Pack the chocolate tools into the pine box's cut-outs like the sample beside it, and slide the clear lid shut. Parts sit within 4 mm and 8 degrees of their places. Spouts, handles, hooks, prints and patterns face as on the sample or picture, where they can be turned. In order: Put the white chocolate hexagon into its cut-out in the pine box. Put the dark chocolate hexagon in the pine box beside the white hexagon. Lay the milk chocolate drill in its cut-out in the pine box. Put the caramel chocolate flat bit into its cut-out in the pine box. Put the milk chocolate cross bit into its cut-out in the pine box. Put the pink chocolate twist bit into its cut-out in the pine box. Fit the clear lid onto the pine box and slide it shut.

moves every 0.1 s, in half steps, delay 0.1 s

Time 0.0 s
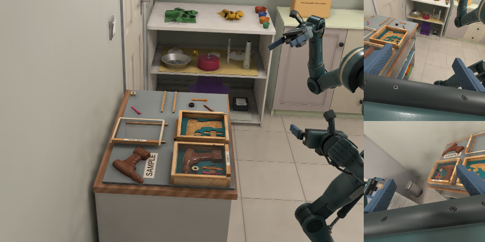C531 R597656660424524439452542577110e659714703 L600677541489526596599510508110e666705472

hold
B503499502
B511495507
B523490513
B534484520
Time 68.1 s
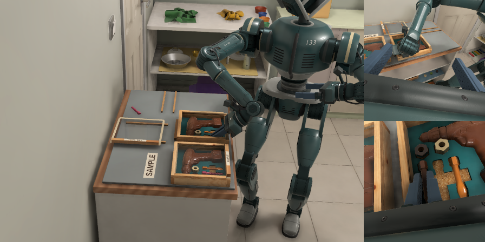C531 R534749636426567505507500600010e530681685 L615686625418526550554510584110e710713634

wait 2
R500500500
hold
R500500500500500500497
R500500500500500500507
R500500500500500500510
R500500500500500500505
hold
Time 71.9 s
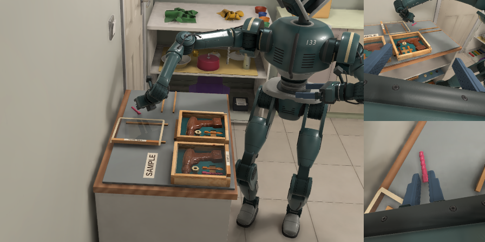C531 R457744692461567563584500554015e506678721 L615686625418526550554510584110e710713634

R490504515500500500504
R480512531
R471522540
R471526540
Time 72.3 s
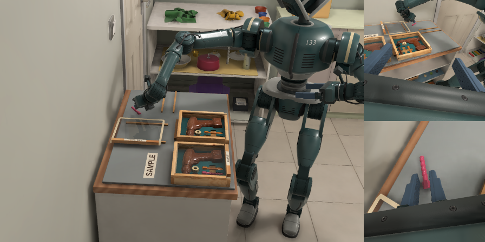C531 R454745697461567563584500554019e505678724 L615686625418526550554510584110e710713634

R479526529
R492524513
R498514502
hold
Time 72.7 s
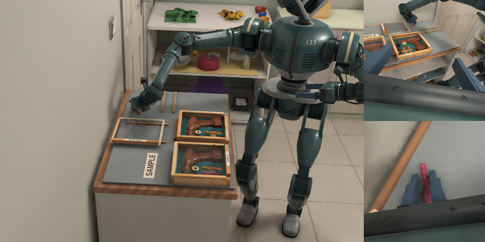C531 R450751702461567563584500554019e505680726 L615686625418526550554510584110e710713634

hold
R500502500
R500504500
hold
hold
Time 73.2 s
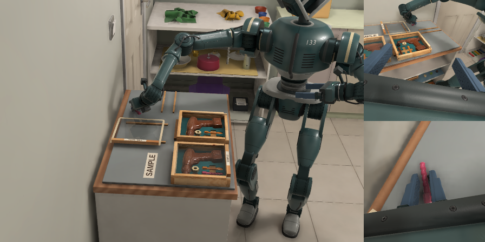C531 R450751702460567563584500554019e505681726 L615686625418526550554510584110e710713634

R500502500500500500497
hold
R500502500500500500497
hold
R500502500500500500497
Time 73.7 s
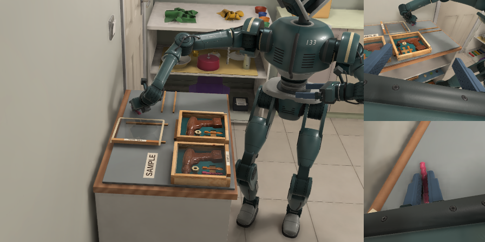C531 R450751702460567563585500553013e505681726 L615686625418526550554510584110e710713634

hold
R500502500500500500497
hold
R500494498500498500500
R502478498
R509458495500490500500
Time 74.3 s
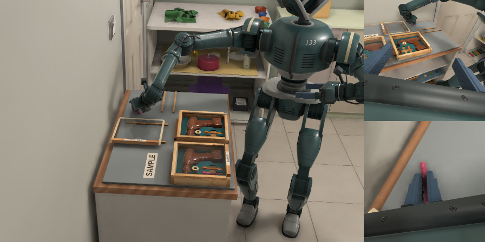C531 R451750701460567562584500554010e505681726 L615686624418526550554510584110e710713634

R519446488500478500500
R526448481500470500500
R528460478500466500500
R530472480500462500500
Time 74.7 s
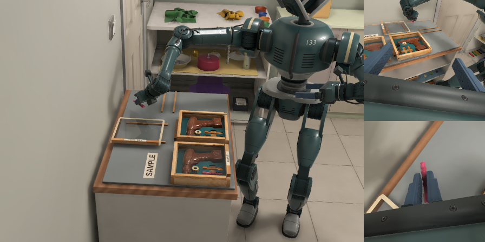C531 R455740698450567555574500567010e503675733 L615686625418526550554510584110e710713634

R530480482500460500500
R530486482500460500500
R528492480500462500500
R528496480500462500500
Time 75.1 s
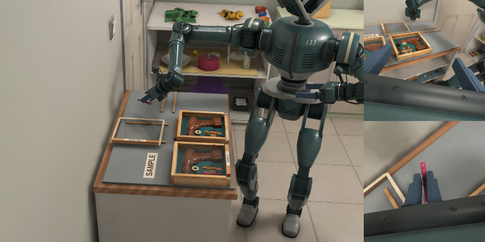C531 R461736694436567538551500586010e503673742 L615686625418526550554510584110e710713634

R528496482500462500500
R528496482500462500500
R530496480500462500500
R530498480500462500500
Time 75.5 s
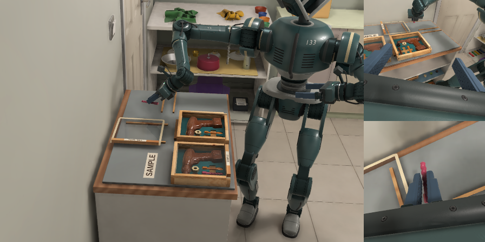C531 R467735690428567518525500597010e503674750 L615686625418526550554510584110e710713634

R528496482500460500500
R528496482500460500500
R528496482500462500500
R528498480500462500500
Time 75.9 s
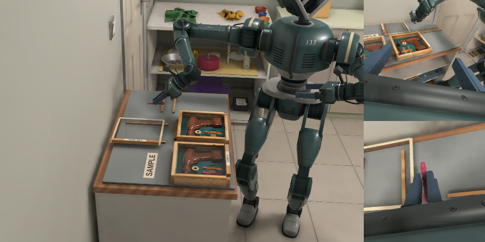C531 R473734686426567497496500600010e504675758 L615686625418526550554510584110e710713634

R528498480500460500500
R530498482500460500500
R530498482500462500500
R528498480500462500500
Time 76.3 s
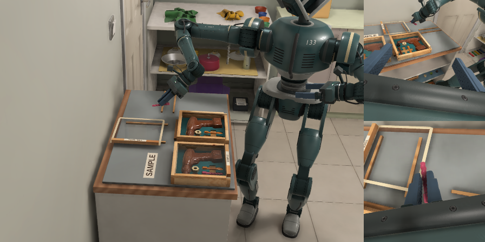C531 R480734682430567476468500595010e506677765 L615686625418526550554510584110e710713634

R528498480498462500500
R528500482498460500500
R530500482500460500500
R530500482500462500500
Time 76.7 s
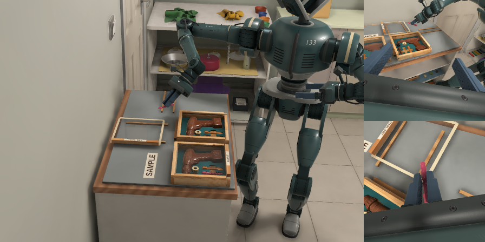C531 R486734678439567457442500581010e508679773 L615686625418526550554510584110e710713634

R528500480500462500500
R528500480500460500500e515514524
R528500480500460500500e511512523
R528500482500462500500
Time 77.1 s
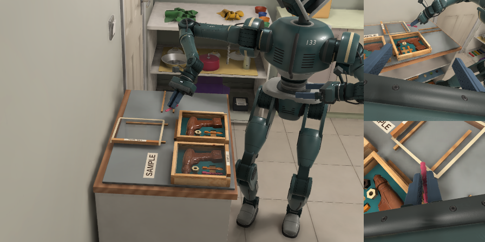C531 R492734673456567440419500558010e511681779 L615686625418526550554510584110e710713634

R530502482500462500500
R530502482500460500500
R528502482500460500500
R528502480500462500500
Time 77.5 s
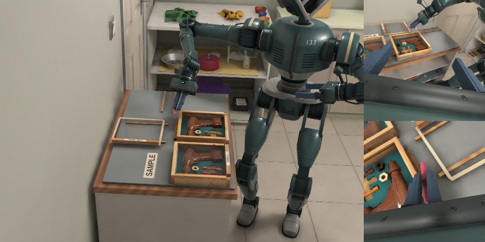C531 R498734670473567431407500536010e512681781 L615686625418526550554510584110e710713634

R528500480500462500500
R530500480500460500500
R528502482498460500500
R528504482498460500500
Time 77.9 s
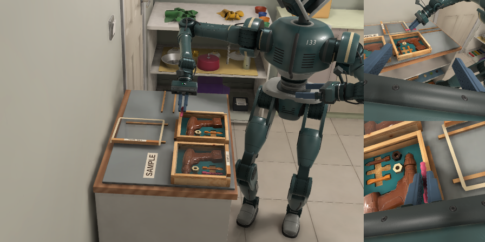C531 R504734665494567426400500509010e511680779 L615686625418526550554510584110e710713634

R530502482500460500500
R530502482500460500500
R530502480500460500500
R530504480500460500500
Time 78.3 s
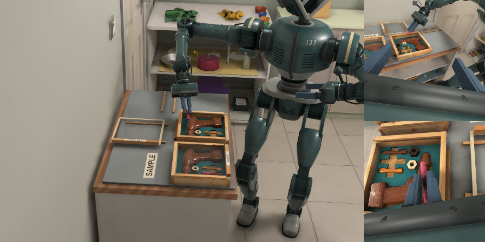C531 R511735661518567428403500476010e508678773 L615686625418526550554510584110e710713634

R532504482500460500500
R530504482500460502500
R530502482500460502500
R530502482500460500500
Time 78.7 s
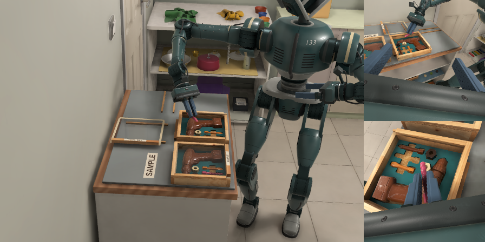C531 R516736657535567435412500452010e506677766 L615686625418526550554510584110e710713634

R528504482500462500500e489492447
R528504480500462500500e493492440
R530504480500460500500e494494438
R530506482500460500500e496494436
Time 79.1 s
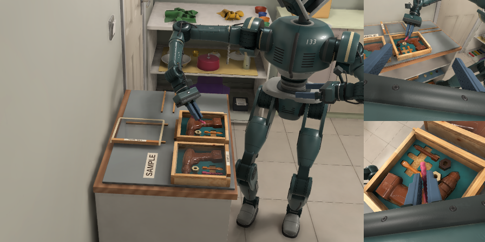C531 R522736653553567448429500429010e503676754 L615686625418526550554510584110e710712634

R528504482500462500500e496500438
R528502480498462500500e500502437
R530506482500462500500e504500433
R530504482500462502500
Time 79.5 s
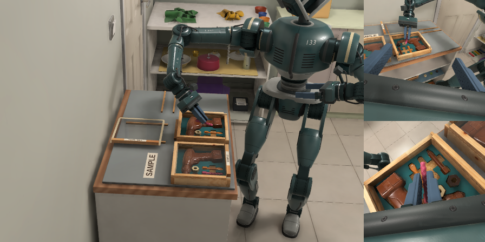C531 R529737649567567467456500410010e503676737 L615686625418526550554510584110e710713634

R528504480500462502500
R526504483500462500500
R524506485500466500500
R520504485500472500500
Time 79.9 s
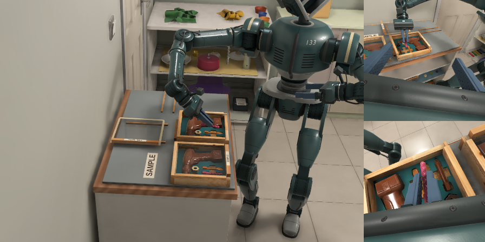C531 R535738645573567486482500402010e505677723 L615686624418526550554510584110e710713634

R519502488500476500500
R513502492500484500500
hold
R500500500
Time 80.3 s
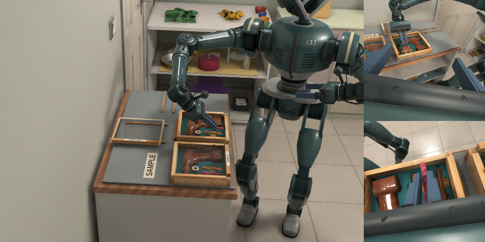C531 R538739643574567496494500400010e508678716 L615686624418526550554510584110e710713634

hold
hold
R500518500
R498538500
R498546500
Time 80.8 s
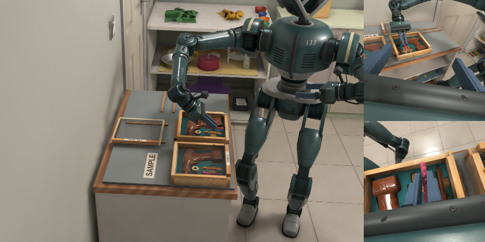C531 R538740643574567495493500400010e508678716 L615686625418526550554510584110e710713634

R500542500
R502534500
R500524500
hold
